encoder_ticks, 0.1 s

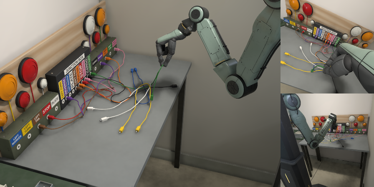R joints 35 9 126 29 -104 -11, 512 -146 212, 2 24 -97, 100 -7 0, 0, tips 19 50 149, 22 63 151, 8 54 76, -14 51 67. Torso joints 761. Base. Camera 141 1116 880, 31 -79 -54, -93 -35 -1
2443,2147,3478,2380,866,1924,0,19,50,149,22,63,151,8,54,76,-14,51,67,761,0,0,2048

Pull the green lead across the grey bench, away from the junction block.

2445,2150,3481,2383,858,1927,0,20,64,144,25,49,145,8,54,76,-13,51,67,761,0,0,2048
